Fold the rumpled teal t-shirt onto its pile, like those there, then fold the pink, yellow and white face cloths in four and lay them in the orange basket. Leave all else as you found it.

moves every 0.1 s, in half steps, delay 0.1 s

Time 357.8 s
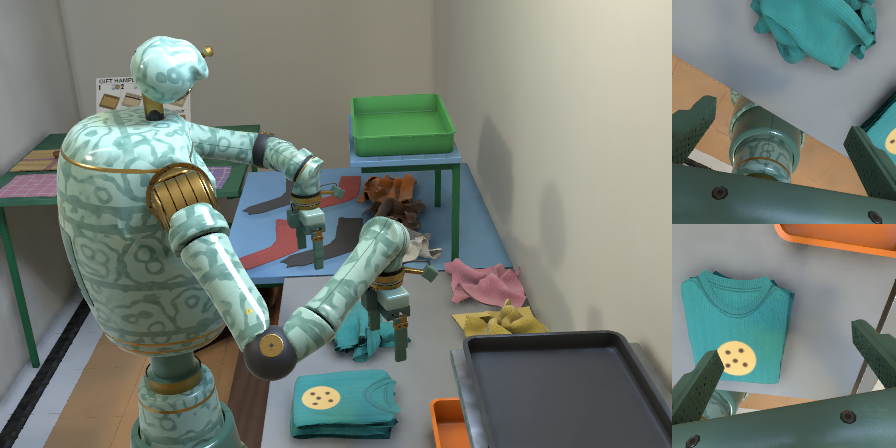C524 R511708569500600499536500407110e461683526 L471704660500600500536500407110e443659726

hold
B501504496
B503514485
R498498504 B505528472
B508541459
B511551449
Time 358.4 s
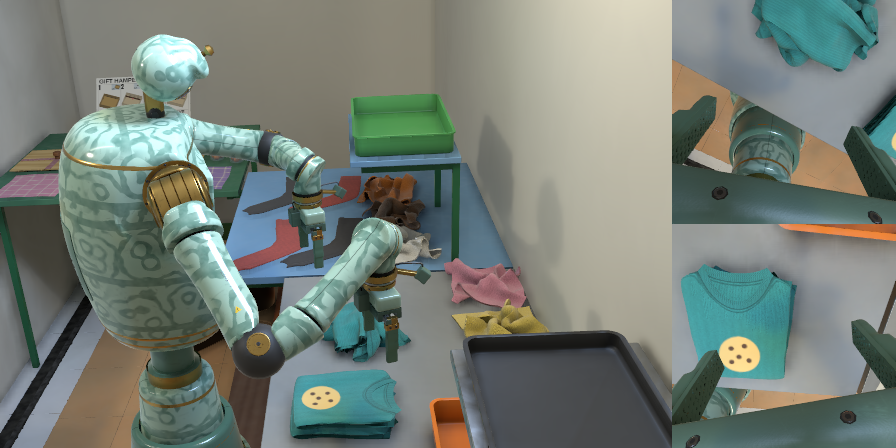C524 R506709570500600500530500405110e455683529 L471705663500600500530500405110e446659730

B513557442
B514559439
B514558440
B512553446
B509545455
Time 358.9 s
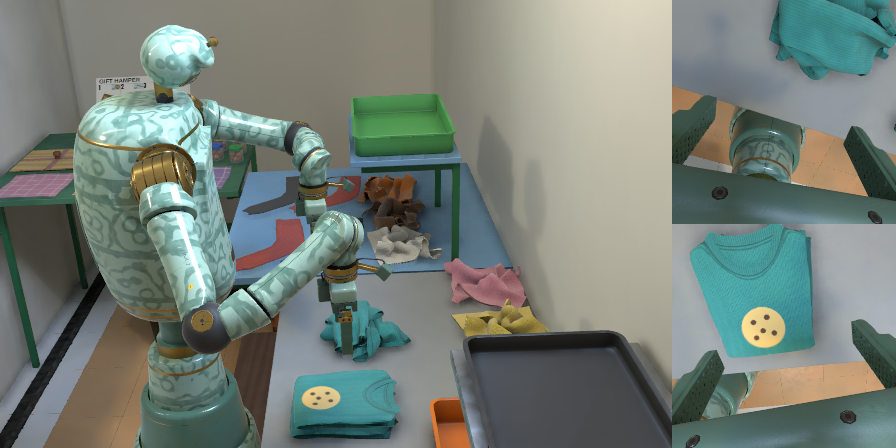C524 R488708578500600500509500400110e431683548 L475705677500600500509500400110e464659746

B507533467
L497498496 B504519481
hold
hold
hold
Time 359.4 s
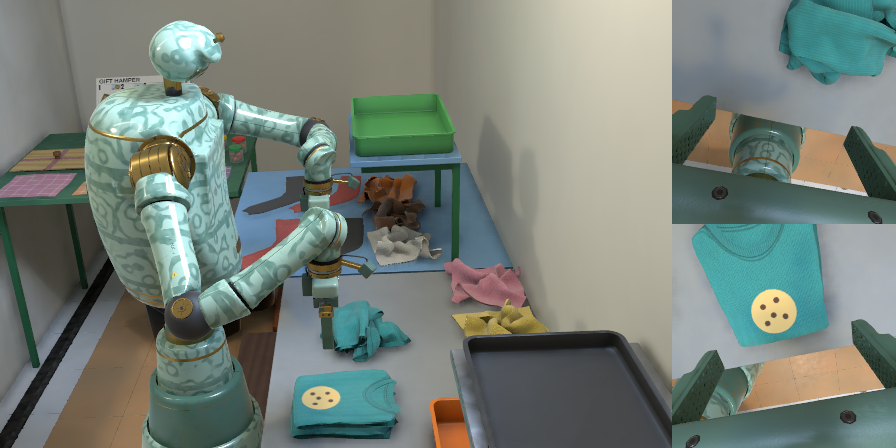C524 R482708582500600499501499400110e421683560 L477704682500600500501500400110e474659753

hold
hold
hold
hold
hold
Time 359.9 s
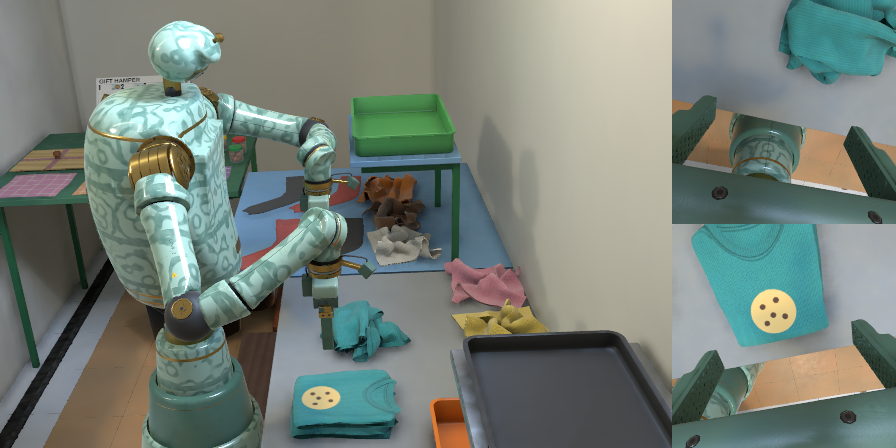C524 R482708582499600500501500400110e421683560 L477704682500600500501500400110e473659753

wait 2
R500500500500498500500
R500502500496492498500
R503506499495486497500
R504512500490476497500
R507516499486468497500
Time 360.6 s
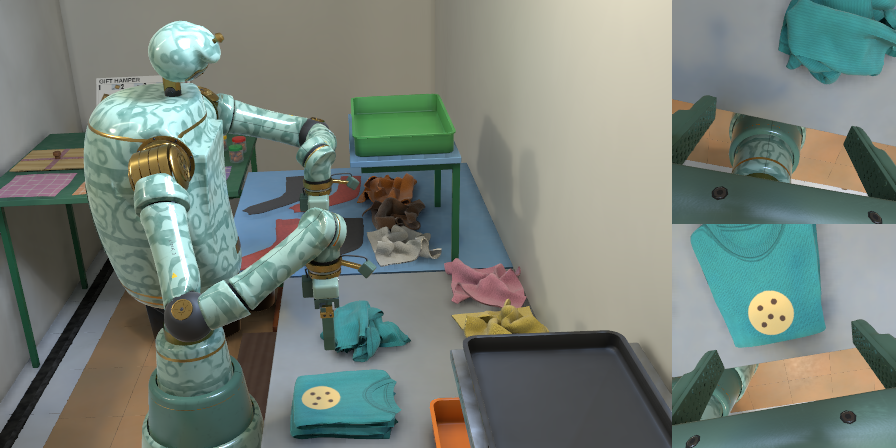C524 R483709582501600498507498400110e421683560 L477704682500600500501500400110e473659753

R511516501482458495500
R515518501481450494500
R518520505479442493500
R521522511477434492500e493508505
R524520518473426492500
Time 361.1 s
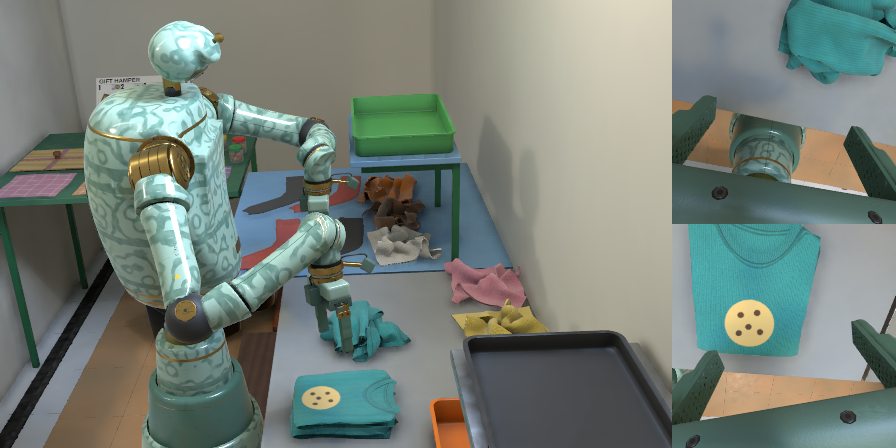C524 R486714582509598484546481413110e421685561 L477704682500600500501500400110e473659753

R530518523469418490500
R537514532467414489500
R541510541464410487500e496508507
R548502546459410482500e496504503
R553492549457412479500
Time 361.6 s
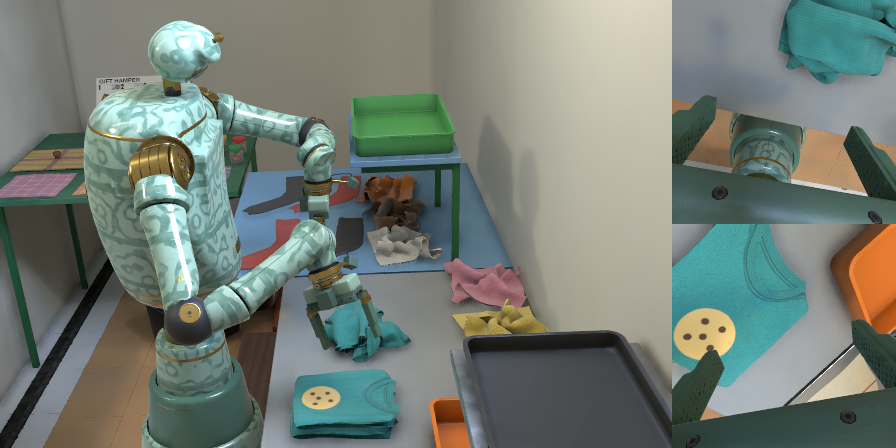C524 R495719590535590473588458477110e420687563 L477704682500600500501500400110e473659753

R557480554454414475500
R563468555451418469500
R568454555450424462500e502496496
R571440554449430456500e508488490
R568430551448436453500
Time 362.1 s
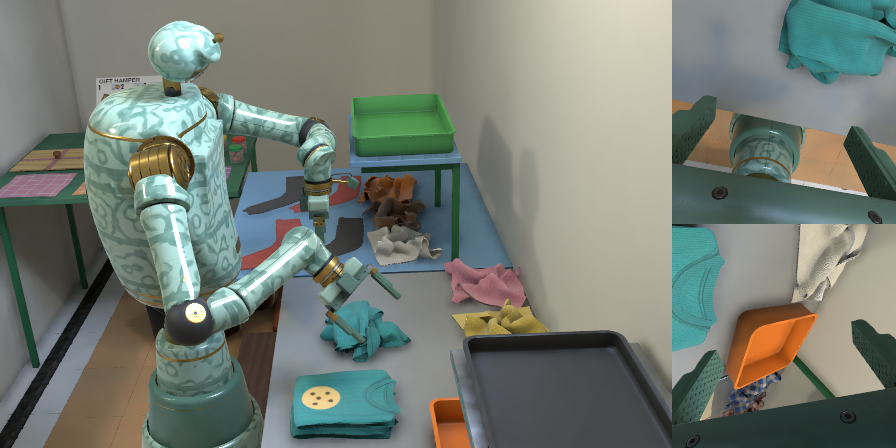C524 R511713604574564482560448561110e420687564 L477704682500600500501500400110e473659753

R563424552445438450500
R553420557445440447500
R539424562445440447500
R522434572441438450500
R505450578438438450500
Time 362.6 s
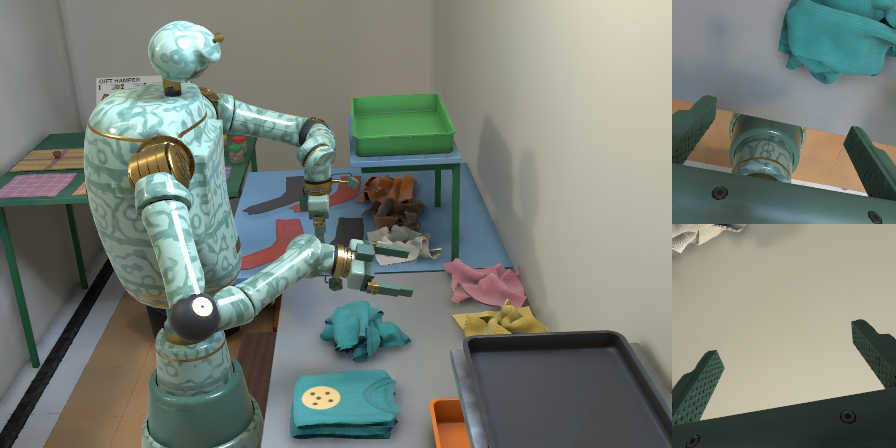C524 R527692622597517516487484598110e424682560 L477704682500600500501500400110e473659753

R488468580436436454500
R471486582437434457500
R456504581438434459500
R444520577440434465500
R431532572444432469500
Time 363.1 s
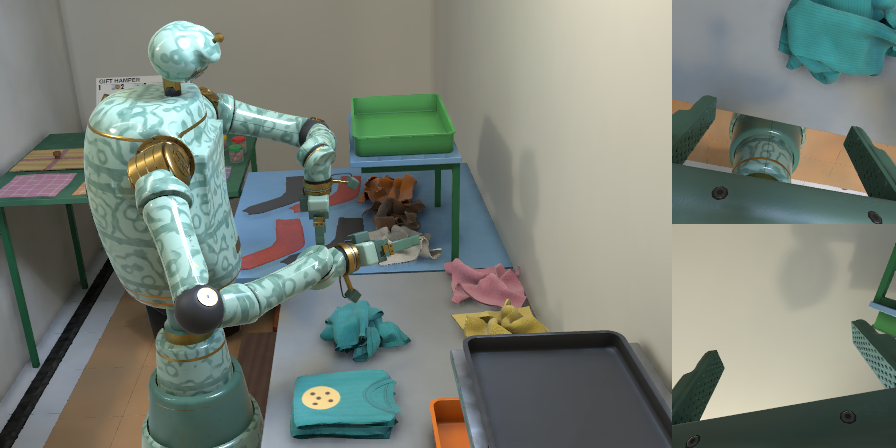C524 R521688642579503561444545570110e426678558 L477704682500600500501500400110e473659753

R421540566446430473500e518482496
R411546559448428478500e522486501
R409550546451430485500e527484501
R408552532453434490500e529484505
R413552517452438492500e531482506
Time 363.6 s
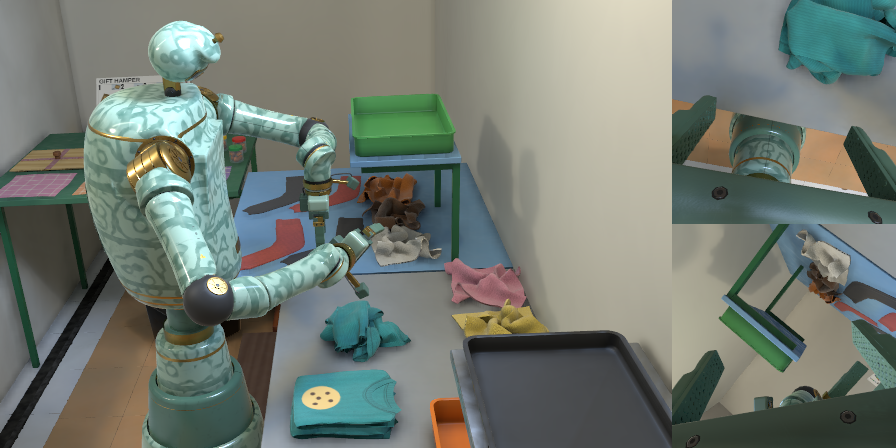C524 R497700659526530592438578492110e433672557 L477704682500600500501500400110e473658753

R420552500449442493500e534482509
R433550484448450495500e534482509
R448546469447456494500e534482509
R464542458446460491500e533482511
R479538447448466490500e531482510
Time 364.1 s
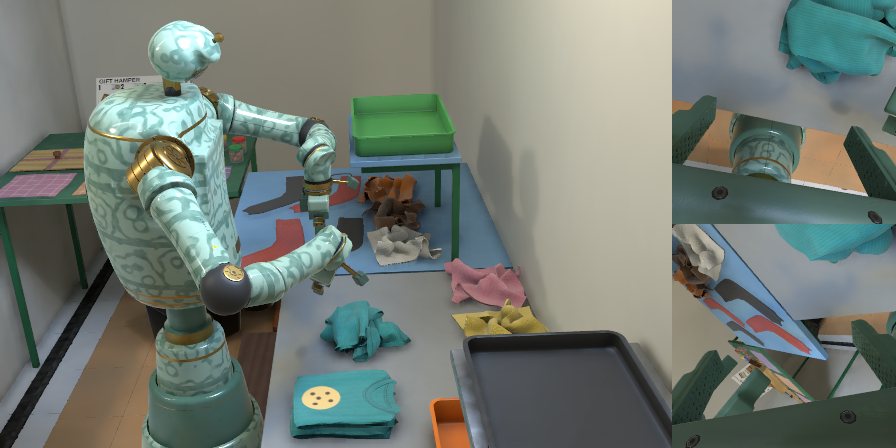C524 R479713656491566575459566437110e440668559 L477704682500600500501500400110e473659753

R490532442449472488500e527482508
R500524441450478487500e526482510
R509514441453482486500e525480509
R517508443458484486500e520486509
R523502446462486486500
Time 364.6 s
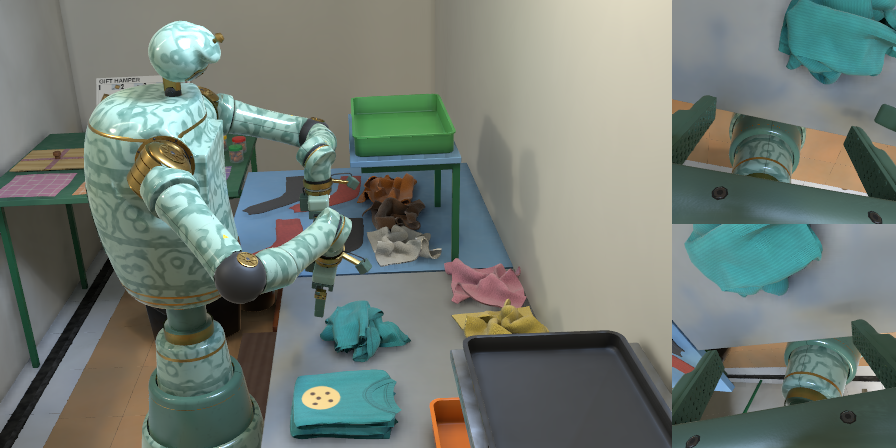C524 R477721641486592535485534407110e446664561 L477704682500600500501500400110e474658753

R521498452466490486500
R520496459471492486500
R518494467477494488500
R517492473482496490500
R513494480486498492500
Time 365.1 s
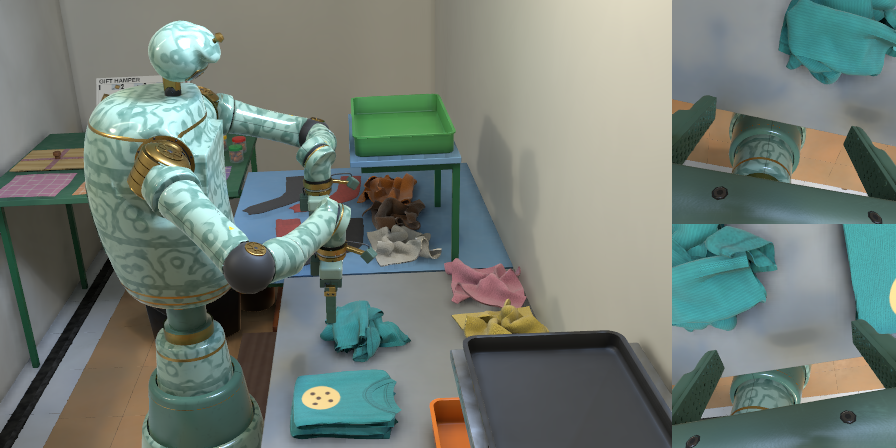C524 R483721629496600507498507400110e450660562 L477704682500600500501500400110e473659753

R508496489491498495500
hold
hold
R499502502500500500491 L500498504500502500500
R500516512 L505496523498512495500
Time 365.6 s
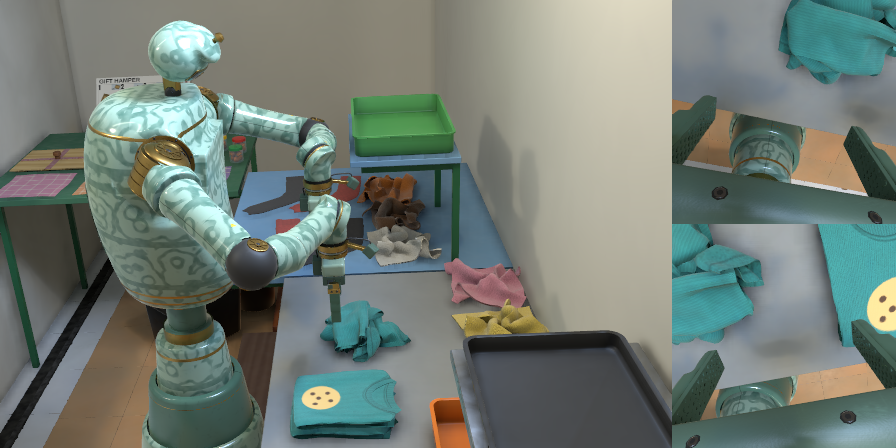C524 R485720626500600500500500400110e451659562 L477704682500600500501500400110e473659753

R500532525500500500490 L513494543496522486496
R499538531e508534527 L516492554495526484500
R500540530500500500491 L516492554496528486500
R502538526 L515492552496528486500e468520558
R503538524500500500490 L514492549497528485497e465524556
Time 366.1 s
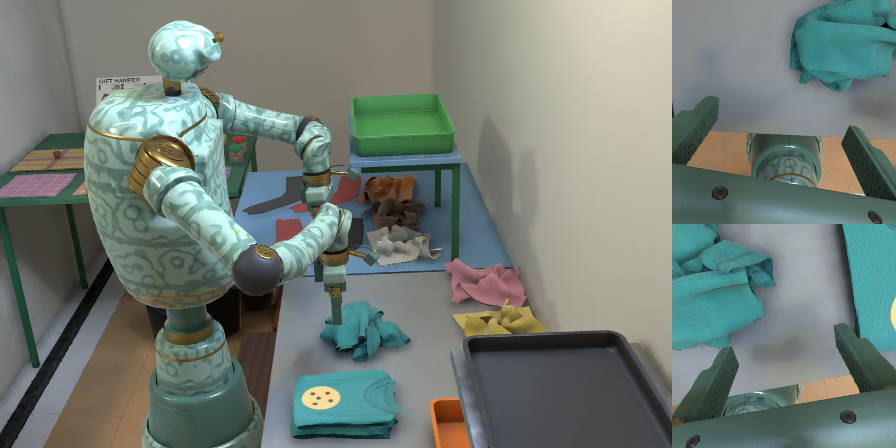C524 R485728632500600500500500400083e453665567 L480703692510599495482497402106e469661765

R501538523 L514492549495526484500
R499538522501500498491 L514492546495526484500
R498536520 L512492545497528485500
R501536514498500499491 L511492542496528486496
R502536513500500500500 L512492541494526485500
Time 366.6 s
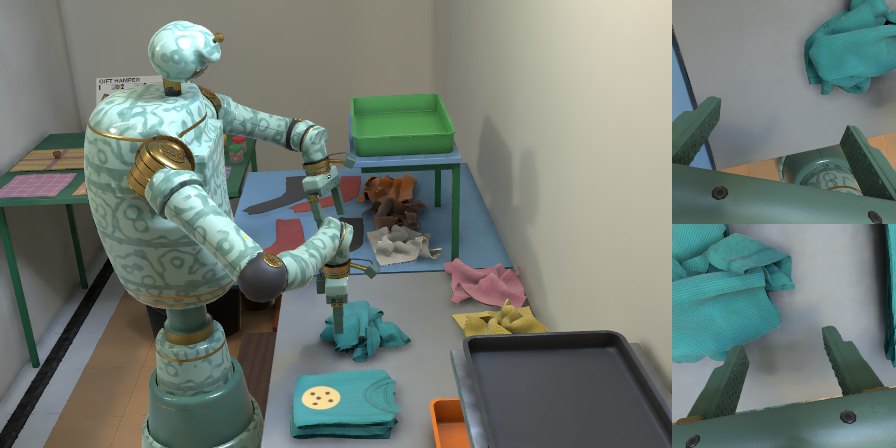C524 R486738638500600500500500400064e454672574 L484701705522597487457498410103e458666780

R500536512 L511494538494526485497
R500534509 L509494537492528486500
R499534506 L507492533489528487500e439512544
R500534504 L507492533486528488500
R500534504500500500497 L508492532486528488495
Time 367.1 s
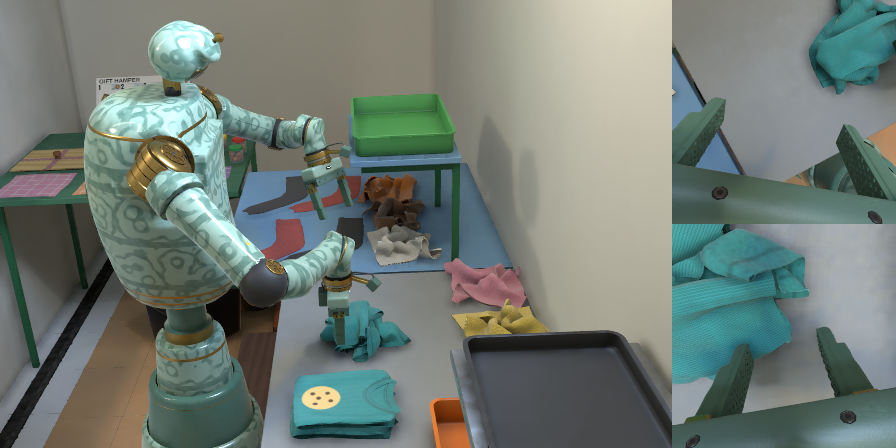C524 R486748641499600500500500400055e453677578 L487699715529592474436499423096e444669793

R500534504 L508492532487528486500
R501532503 L506492531487530486497
R499532502 L505492528486530488500
R500530500499500497500 L504492525488526489500
R500518500 L503494515491516491500
